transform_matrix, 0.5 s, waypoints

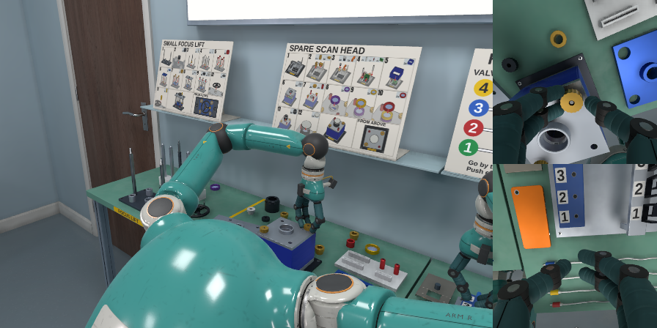R 367 -402 157, 1 0 -100, -1 -100 0, 7, tips 0 -13 146, 12 12 147, -12 12 147. L 440 20 132, 0 0 -100, -43 -90 0, 22, tips 0 20 144, 12 -19 147, -12 -19 147. Base. Camera -383 -443 651, 72 61 -34, 65 -76 0
right matrix: 1.000 -0.011 0.007 0.367 -0.011 -1.000 0.002 -0.402 0.007 -0.002 -1.000 0.157; gripper: 0.007; thumb: 0.000 -0.013 0.146; index: 0.012 0.012 0.147; middle: -0.012 0.012 0.147
left matrix: 0.902 -0.431 0.000 0.440 -0.431 -0.902 0.001 0.020 0.000 0.000 -1.000 0.132; gripper: 0.022; thumb: 0.000 0.020 0.144; index: 0.012 -0.019 0.147; middle: -0.012 -0.019 0.147
base: 0.000 0.000 0.000

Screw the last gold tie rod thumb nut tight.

right matrix: 1.000 -0.011 0.008 0.367 -0.011 -1.000 0.001 -0.402 0.008 -0.002 -1.000 0.157; index: 0.012 0.011 0.147
left matrix: 0.770 0.638 -0.003 0.442 0.638 -0.770 -0.001 0.021 -0.003 -0.001 -1.000 0.132; gripper: 0.020; thumb: 0.000 0.021 0.145; index: 0.012 -0.018 0.146; middle: -0.012 -0.018 0.147
